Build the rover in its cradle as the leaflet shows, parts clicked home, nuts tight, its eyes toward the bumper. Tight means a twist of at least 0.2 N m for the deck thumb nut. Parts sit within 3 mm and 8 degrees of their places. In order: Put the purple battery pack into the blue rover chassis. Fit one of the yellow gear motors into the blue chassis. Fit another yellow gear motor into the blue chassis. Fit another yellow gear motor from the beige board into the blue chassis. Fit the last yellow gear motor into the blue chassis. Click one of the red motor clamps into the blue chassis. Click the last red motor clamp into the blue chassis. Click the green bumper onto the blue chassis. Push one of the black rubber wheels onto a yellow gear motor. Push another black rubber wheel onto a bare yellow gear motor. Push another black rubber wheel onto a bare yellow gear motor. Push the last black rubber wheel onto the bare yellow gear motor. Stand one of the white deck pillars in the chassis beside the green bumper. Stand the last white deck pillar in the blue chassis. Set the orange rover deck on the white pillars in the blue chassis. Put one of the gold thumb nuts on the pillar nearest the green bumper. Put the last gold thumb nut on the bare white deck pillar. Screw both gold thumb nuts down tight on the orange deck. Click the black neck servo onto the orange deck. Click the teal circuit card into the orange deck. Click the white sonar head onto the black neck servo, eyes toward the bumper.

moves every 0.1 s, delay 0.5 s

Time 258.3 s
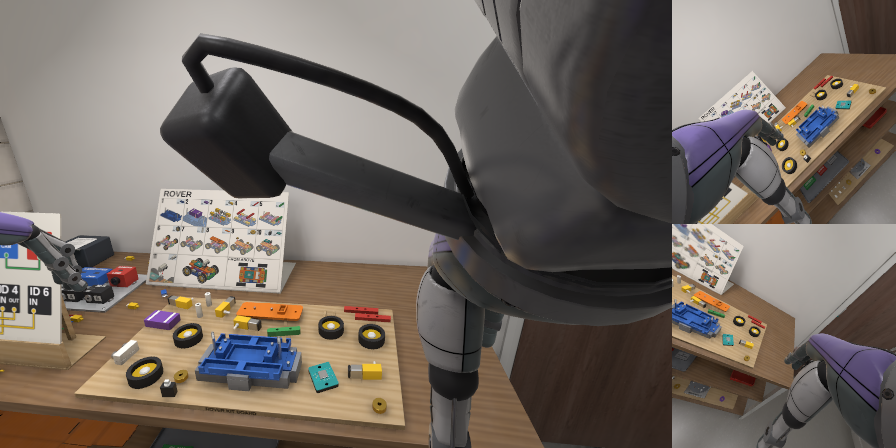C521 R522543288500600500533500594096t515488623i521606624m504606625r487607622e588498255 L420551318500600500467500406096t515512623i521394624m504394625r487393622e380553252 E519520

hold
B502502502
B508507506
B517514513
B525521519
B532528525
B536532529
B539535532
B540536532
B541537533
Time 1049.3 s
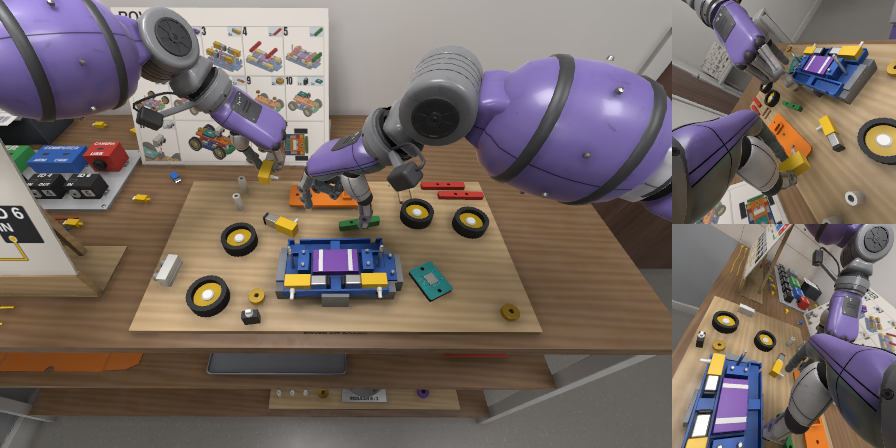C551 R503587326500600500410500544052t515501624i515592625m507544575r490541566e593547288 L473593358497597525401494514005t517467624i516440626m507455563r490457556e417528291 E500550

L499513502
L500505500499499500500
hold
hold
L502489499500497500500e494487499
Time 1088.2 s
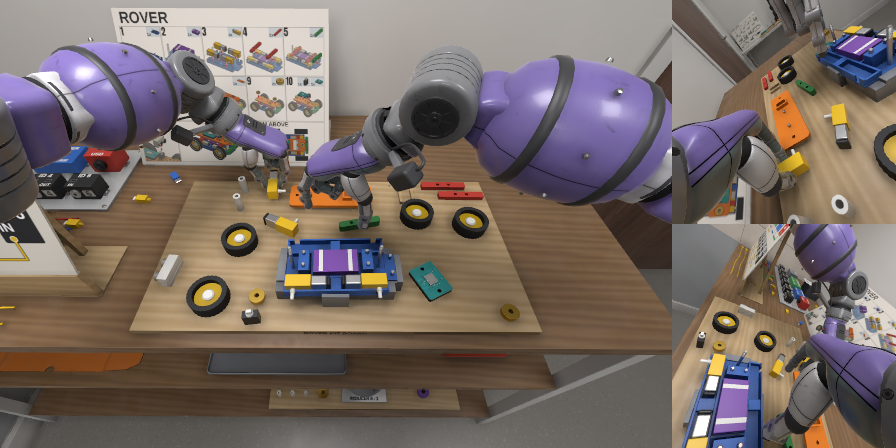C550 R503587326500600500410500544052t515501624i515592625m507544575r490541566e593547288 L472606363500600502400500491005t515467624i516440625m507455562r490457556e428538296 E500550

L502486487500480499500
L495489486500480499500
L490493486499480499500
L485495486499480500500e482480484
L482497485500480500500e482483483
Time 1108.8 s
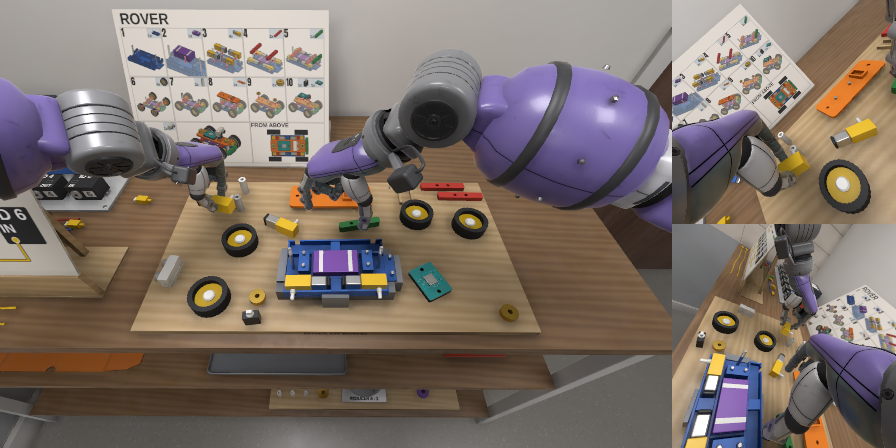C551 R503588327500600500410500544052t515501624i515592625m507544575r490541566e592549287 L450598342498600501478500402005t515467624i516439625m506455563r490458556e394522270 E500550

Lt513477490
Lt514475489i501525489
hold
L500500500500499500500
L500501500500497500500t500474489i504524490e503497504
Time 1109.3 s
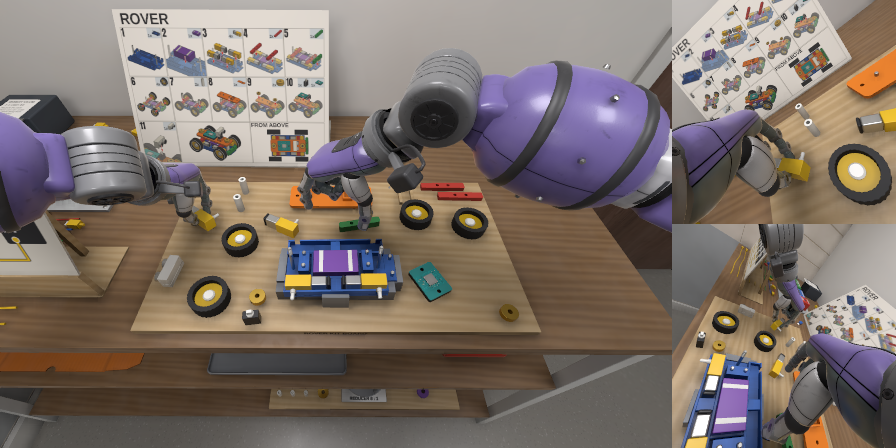C551 R503588327500600500410500544052t515501624i515592625m507544575r490541566e592549288 L442606339497600500508500400002t509464622i521439625m506455563r490457556e392528269 E500550

L501501500501494501500
L501502500502491501500t497475490i503525489
L501503500502489500500i495528486
L501504499501490500500t507476490i495528486
L501502500500493500500t509475489i504526489
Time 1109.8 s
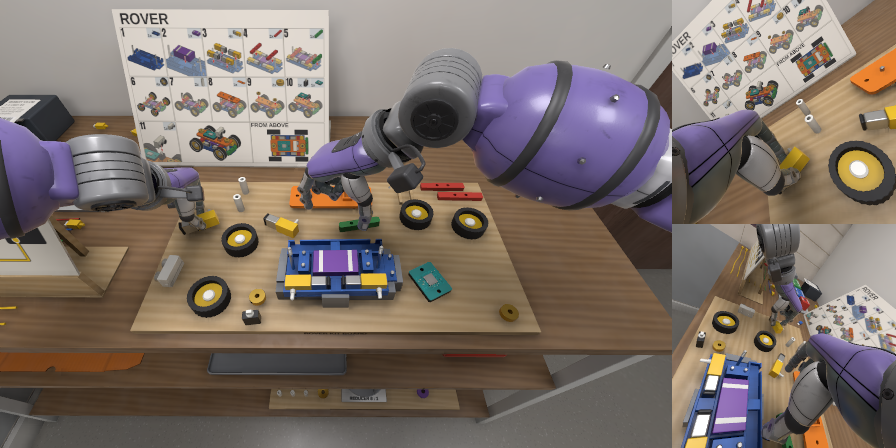C550 R503588327500600500410500544052t515501624i515592625m507544575r490541566e592550288 L441607339498600500510500400004t523466623i515439625m506455563r490457556e393527270 E500550

hold
Lt503474489i505524490
hold
Lt499475489i505525489
R500499500 Lt498481493i503519493
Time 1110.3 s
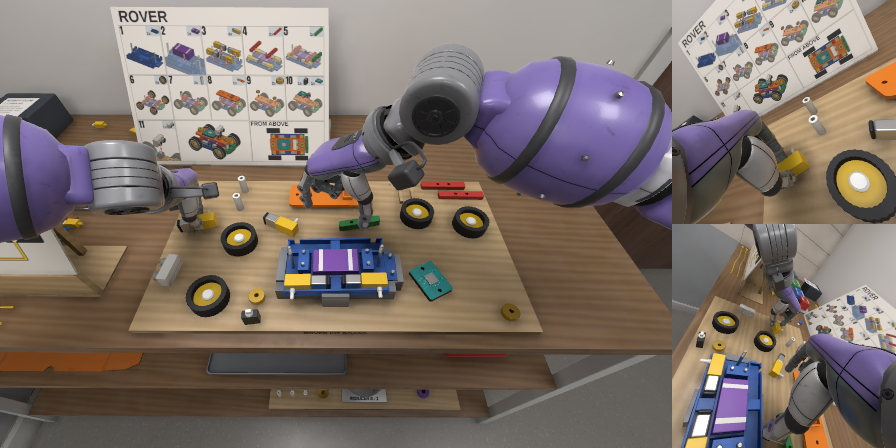C551 R503587326500600500410500544052t515501624i515592625m507544575r490541566e592549288 L442607339497600502525503403004t518466624i515439625m506455563r490457556e395528272 E500550

R500494503495502502500 Lt499493498i501507498
R500488505489503505500 Lt500501500i500499500
R500485507485504507500 L500500500i500499500
R500483507484505507500 Lt501502500i500499500
R500482507484505507500 L500499500t501502500i500498500
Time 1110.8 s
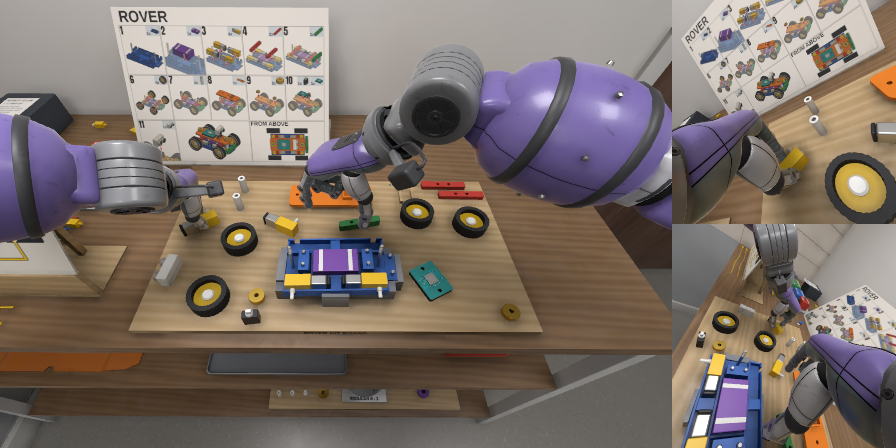C550 R503587326500600500410500544052t515501624i515592625m507544575r490541566e592549288 L442607339497600502527502404004t522466623i515439625m506455563r490457556e395528273 E500550

R500481508483505508500e493495505 Lt499506500i500495500m500500502r500501502
R500482507483505508500e493495505 L500498500t496506500m500501505r500501505
R500482507483505508500 L500496500t495505501i500497500m500501504r500501505
R501483506483505507500 L500488500500502500500t495502501m500501507r500501505
R501483506483505507500 L500480500500505499500r500501505
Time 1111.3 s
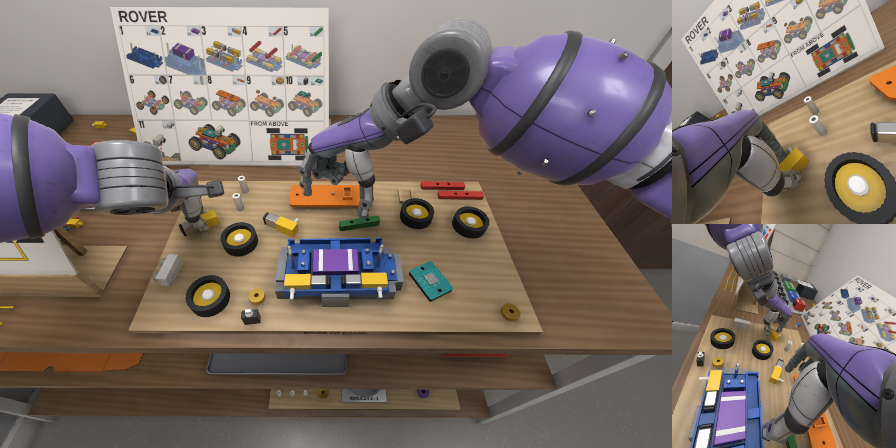C551 R502580328490597479413502549052t515501624i515592625m507544575r490541566e590548289 L442607339497600502527502404008t522468624i515436626m506455563r490457556e395528273 E500550

R500482505483505508500 L499479500499510498500t498500500m500500505r500501504
R500483505484505508500 L499485500498513498500t499501500r500501503
R500483505483504507500 L499495500498511498500m500500502
R501483506483504507500 L499504500499507499500
R501484505483505507500 L499506500
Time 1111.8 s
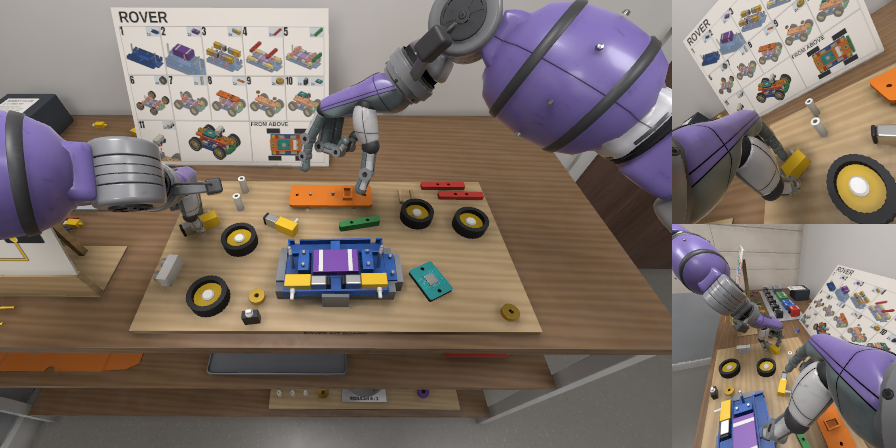C551 R502570331474584452417507556052t515501624i515592625m507544575r490541566e586547292 L442604339497600502525503403016t517475625i515431626m507457570r490458562e394526271 E500550

R501484505483505508500 L500503500500501500500
R500484504483505508500
R500484504484505507500
R500484504483505507500e498500501
R500484504483505508500
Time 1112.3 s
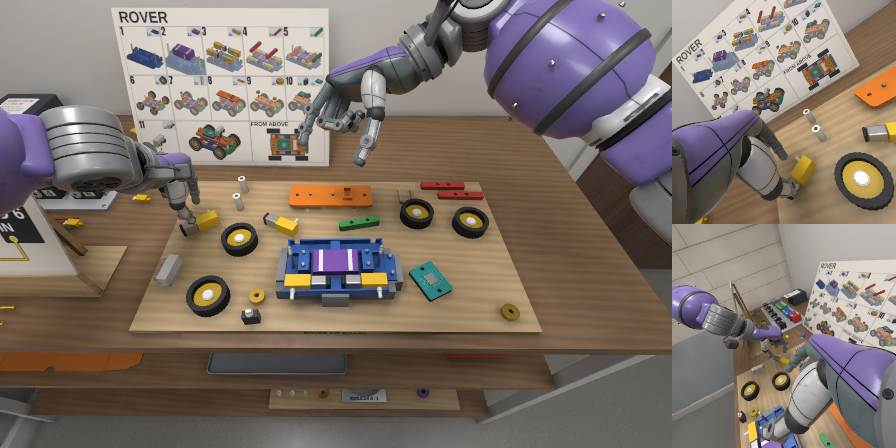C551 R502560333459562432421513560052t515501624i515592625m507544575r490541566e582547293 L442600339500600500509500400016t516475625i515431626m507457573r490459566e391525267 E500550

R500484504483505508500
R500484504483505508500
R500483504483505508500
R500485504483505507500
R499488505483505507500
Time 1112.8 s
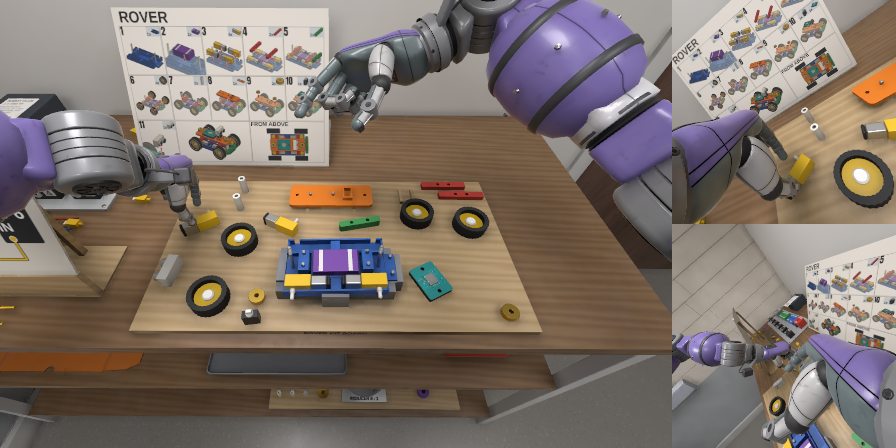C551 R501550335446532422424522561052t515501624i515592625m507544575r490541566e580548294 L442600339500600500508500400016t516475625i515431626m507457574r490460566e391525267 E500550

R499492506483505507500
R498499507486504507500
R498504507489503505500
R499504505494502503500
hold
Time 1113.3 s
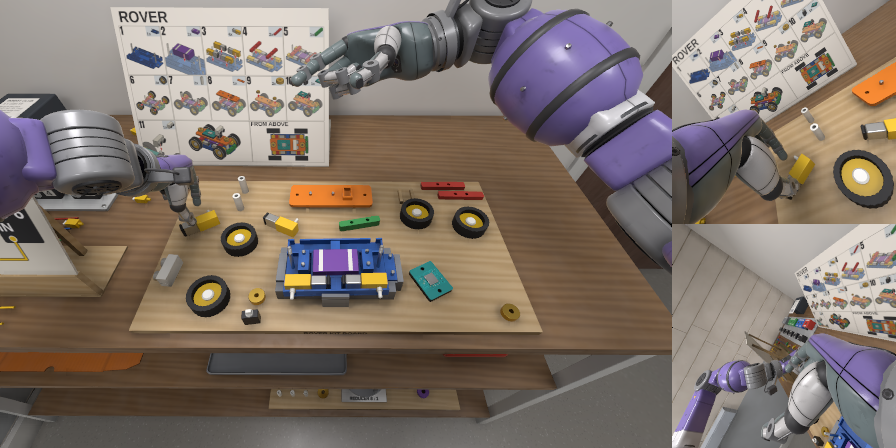C550 R501541337437500422426530560052t515501624i515592625m507544575r490541566e580552293 L442600339500600500508500400016t516475625i515431626m507457574r490460566e391525267 E500550

hold
hold
L500499501500496500500e503496504
L501498501500490500500
L501496501500486500500
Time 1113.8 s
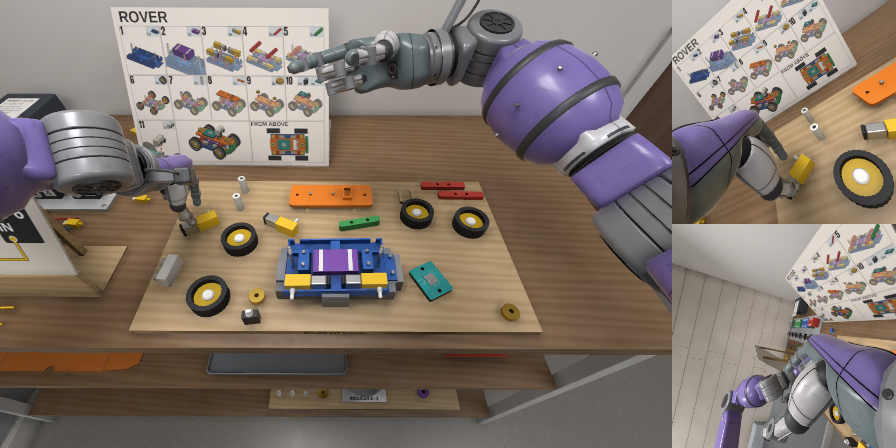C551 R500540340433480428427535558052t515501624i515592625m507544575r490541566e579556292 L442600339500600500508500400016t516475625i515431626m507457574r490460566e391525267 E500550

L501496500500484500500
L501496500500484500500
L501496501500484500500
L501496501500484500500
L501498501500485501500
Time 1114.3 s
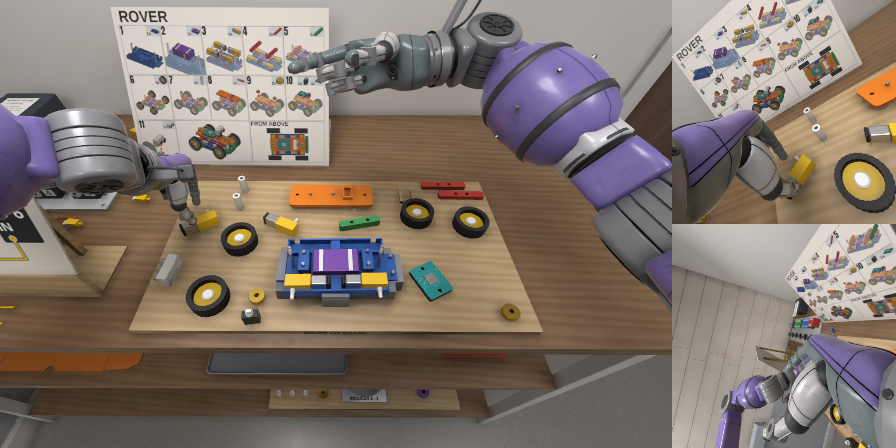C551 R500540340433480428427535558052t515501624i515592625m507544575r490541566e579555292 L442599339500600500517500402016t516475625i515431626m507457574r490460566e393524269 E500550

L501504500500489501500e510499511
L501510500500494500500
L500508500
L500504500500499500500
hold
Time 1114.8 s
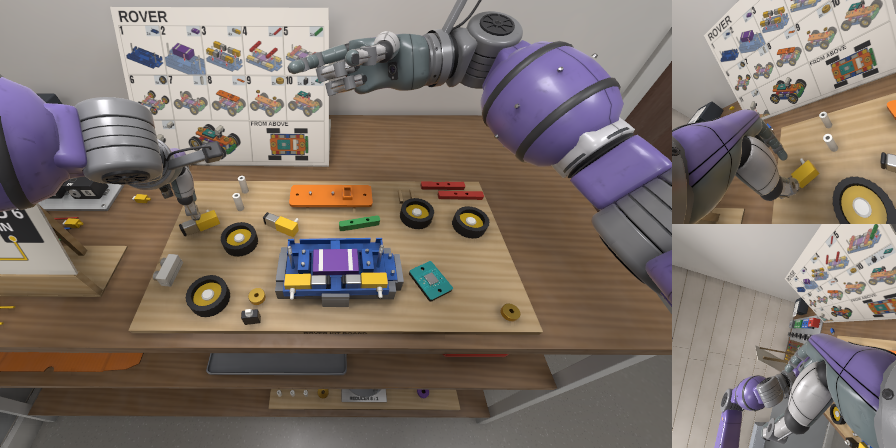C551 R500540340433480428427535558052t515501624i515592625m507544575r490541566e579555292 L442597339500600500545500411016t516475625i515431626m507457574r490460566e397524274 E500550

L500500500
L500501500
L500507500
L500514500t500496500i500504500
L500517500t500494500i500506500
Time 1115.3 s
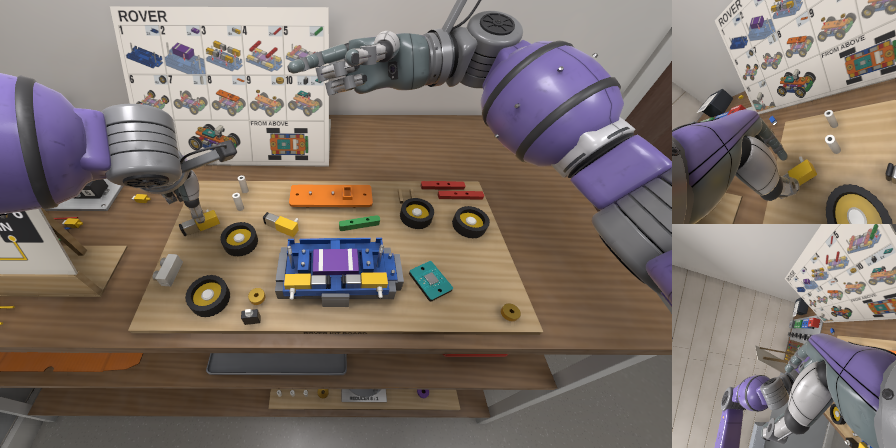C550 R500540340433480428427535558052t515501624i515592625m507544575r490541566e579555292 L443600340500600500552500415016t516475625i515431626m507457574r490460566e399524276 E500550

L500515500t499494500
L500510500t499494500i500506500
Lt499495500i500506500
Lt500499500i500504500
Lt501489496i502511496m500500499r500500499
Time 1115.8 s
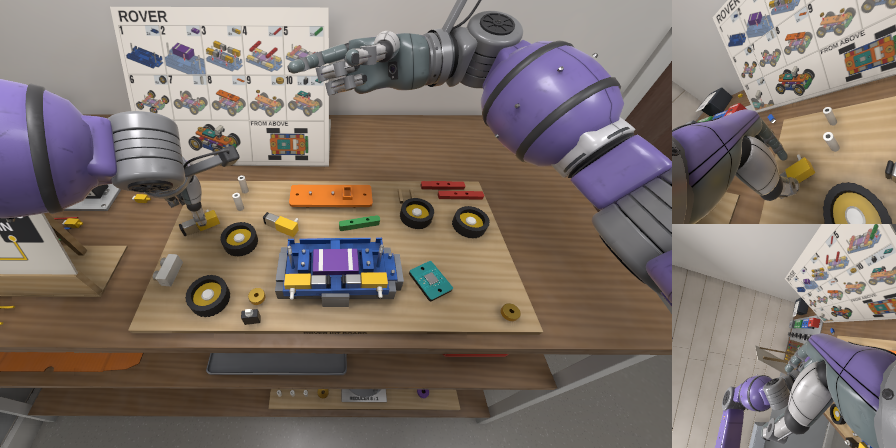C550 R500540340433480428427535558052t515501624i515592625m507544575r490541566e579555292 L442604340500600500552500415014t516474625i515433626m507457574r490460566e399527277 E500550

Lt503478492i504520492m500500497r500500497
Lt503470487i505527487
R497500500 L500498500m500500497r500500497
R485501502 L501490500499503501500t504472488i504527487m500500497r500500497
R473503504 L503481500498507502500i504528487m500500497e499486498
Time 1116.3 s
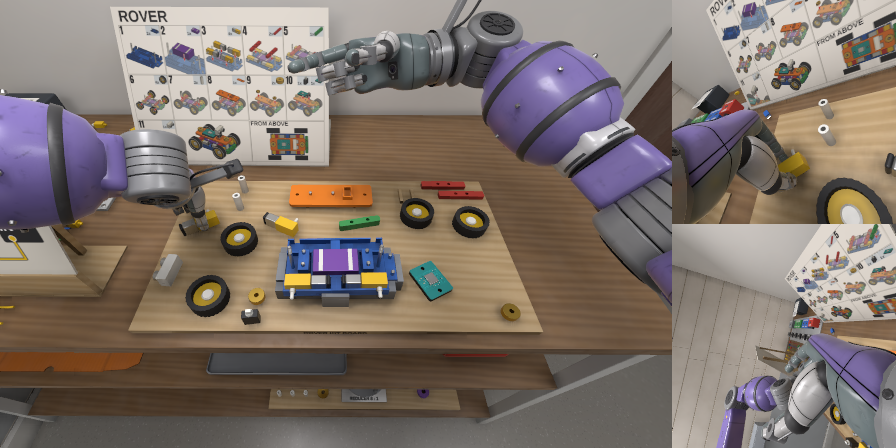C550 R500540340433480428427535558052t515501624i515592625m507544575r490541566e579555292 L442607340500600500552500415007t515469625i515438626m507457574r490460566e399528278 E500550

R469506501 L505480499496512504500m500500497r500500497
R474507497 L506484498495516505500
R486505496 L507487498494518506500m500500497r500499497
L507488499494518506500
R500500500 L508488499494519506500
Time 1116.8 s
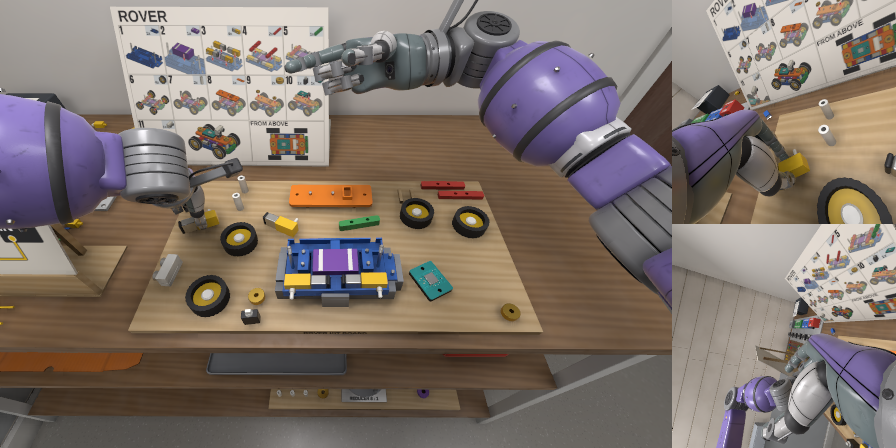C551 R496540340434480428427535558052t515501624i515592625m507544575r490541566e575555294 L443604340499600499550500413004t514467624i516439626m507457569r490459561e399525277 E500550

L508488498494518506500m500499498r500499498
L507487498494518506500e504486501
L507487498494518506500
L507488498495518507500
L508488497496519507500
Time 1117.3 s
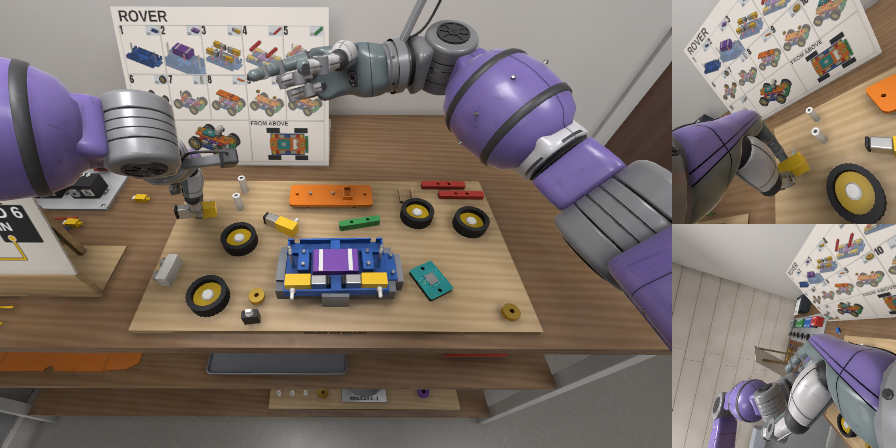C550 R487542340434480428427535558052t515501624i515592625m507544575r490541566e572557294 L446597339488599492523495403004t514467624i515440625m507457565r490459557e399520277 E500550

L507487497498518507500
L506486497500518507500
L506486497502518508500
L506486497503518508500
L506487496504518508500e499489495
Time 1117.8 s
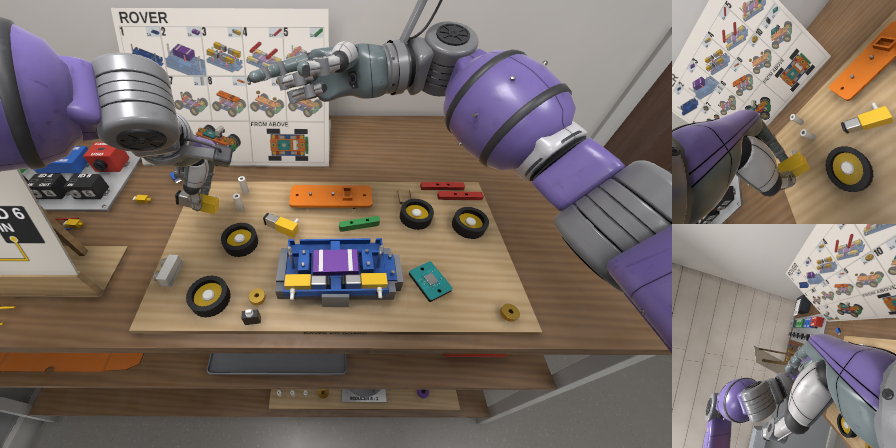C551 R487543340433480428427535558052t515501624i515592625m507544575r490541566e571557294 L449591337473596489491486401004t514467624i515440625m507456564r490458556e401515277 E500550

L505487496504518508500e499491495
L505487496504518508500e496500495
L505487497504518508500e493503494
L505488497503518507500e494502494
L505487497503517507500e496497494
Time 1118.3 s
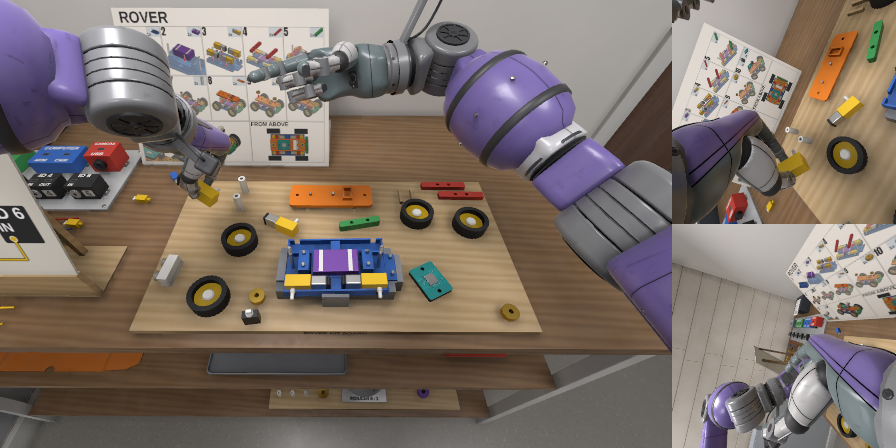C551 R487543340433480428427535558052t515501624i515592625m507544575r490541566e571557294 L452583336458591502462484409004t514467624i515440625m507456564r490458556e401511275 E500550

L505487496504518508500e496495493
L504487496504518508500t505472489m500499499r500499500e493500492
L504487496504518508500e492505492
L504488496504517508500
L504487496504518508500
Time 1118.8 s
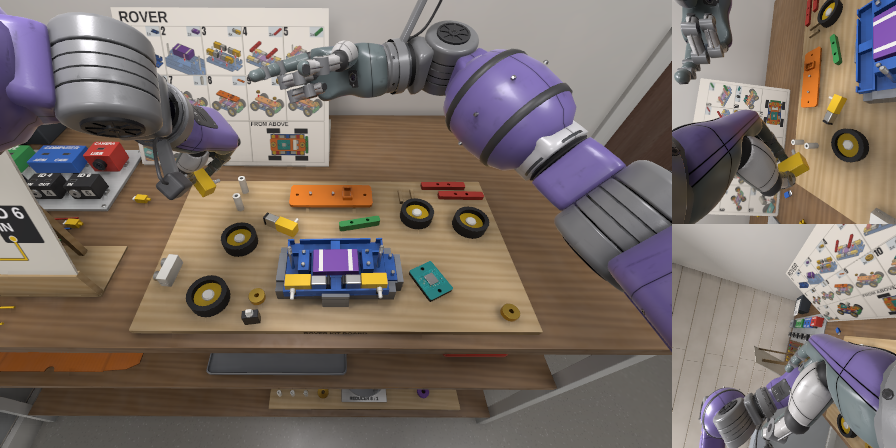C551 R488542340433480428427535558052t515501624i515592625m507544575r490541566e572557294 L454576335450583524436483425004t514467624i515440625m507456564r490458556e398510272 E500550

L504486497504518508500
L503487497503518508500
L503489497503517507500e493505492
L502493498502511504500e493507494
hold
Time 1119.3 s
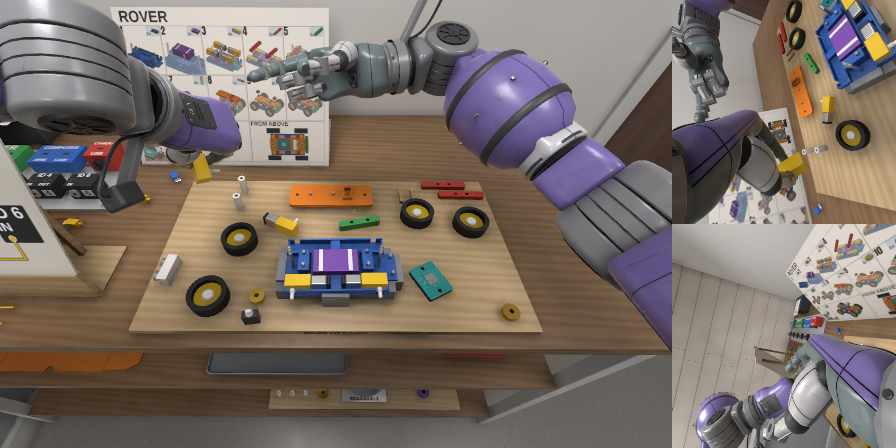C551 R487542340433480428427535558052t515501624i515592625m507544575r490541566e572557294 L456569334450573546418477447005t515467624i515440625m507455563r490457556e395510268 E500550

hold
L500500500
L500499499501501501500
L501495498502507504500
L502490497503513506500
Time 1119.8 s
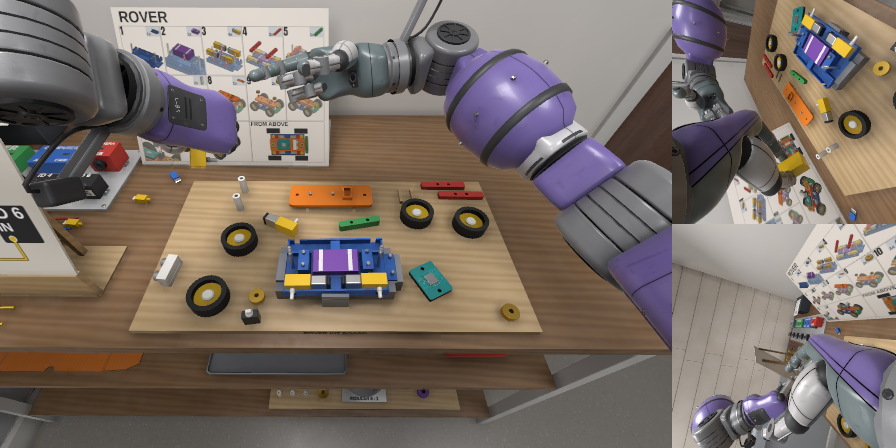C550 R488542340433480428427535558052t515501624i515592625m507544575r490541566e572557294 L458563333456565562410470469005t515467624i515440625m507455563r490457556e392511265 E500550

L503487497504517507500
L504487497504518508500e494504492
L503487497504518508500e494506492
L503487497503518508500e495502492
L502487498503518508500e496499492
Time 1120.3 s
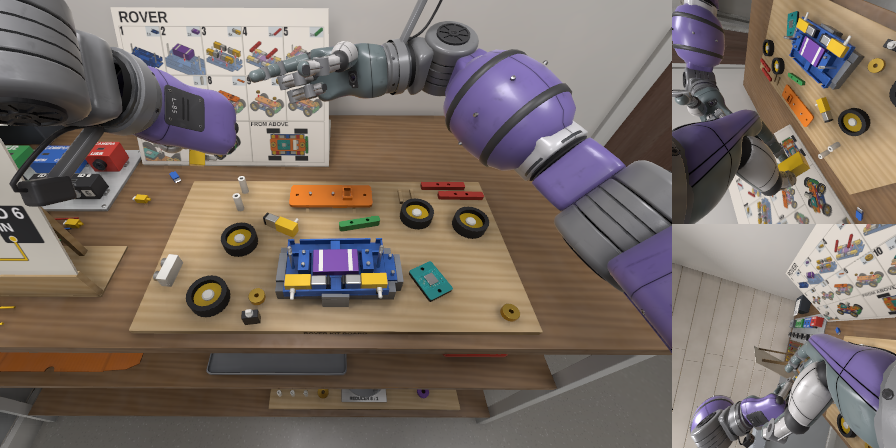C551 R487542340433480428427535558052t515501624i515592625m507544575r490541566e571557294 L459561333460561568409466476005t515467624i515440625m507455563r490457556e391511263 E500550

L503487498504518508500e495503493
L503487498504518508500e495505494
L502488498504518508500
L502487498504518508500
L502487498504518508500
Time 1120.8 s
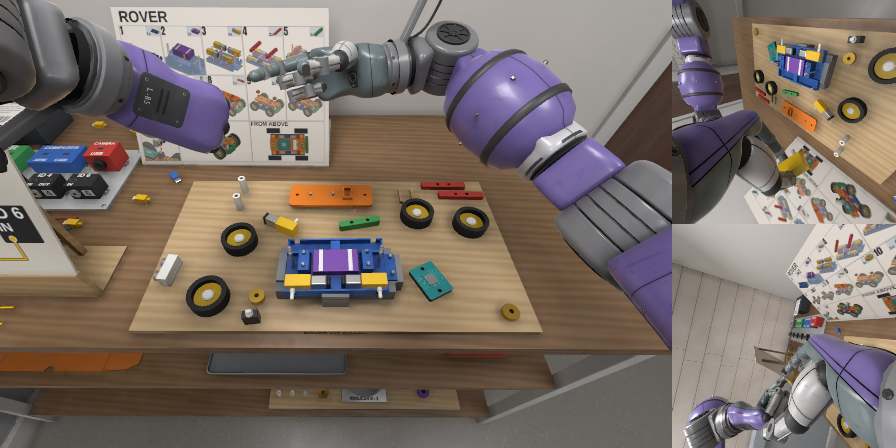C551 R487542340433480428427535558052t515501624i515592625m507544575r490541566e572557294 L461554332476552582411454503005t515467624i515440625m507455563r490457556e388512259 E500550

L502487498504518508500
L502486498504518508500e499503499
L502486498504518508500
L502487499504518508500
L503487499504518508500
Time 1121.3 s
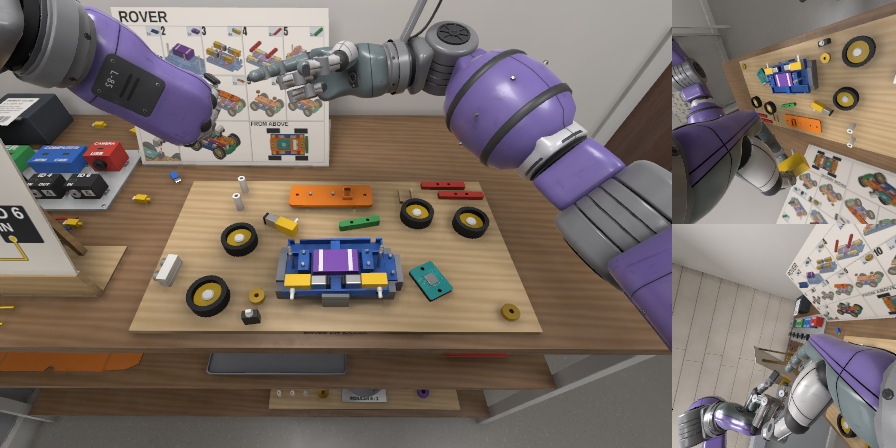C550 R487542340433480428427535558052t515501624i515592625m507544575r490541566e572557294 L463547331498543590424441527005t515467624i515440625m507455563r490457556e386513256 E500550

L503487499504518508500
L503488499505518508500
L504491499506518507500
L505496498507517506500
L506500498508517505500
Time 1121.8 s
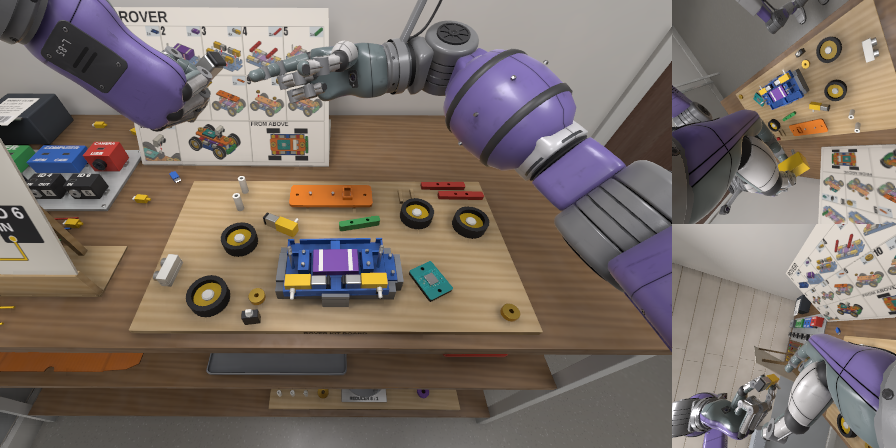C551 R487542340433480428427535558052t515501624i515592625m507544575r490541566e572557294 L465539330522538590445429544005t515467624i515440625m507455563r490457556e386513255 E500550

L507504497510517504500
L508507497511517503500e497505496
L509509497511516502500
L510508498510514502500
L512508505507510502500
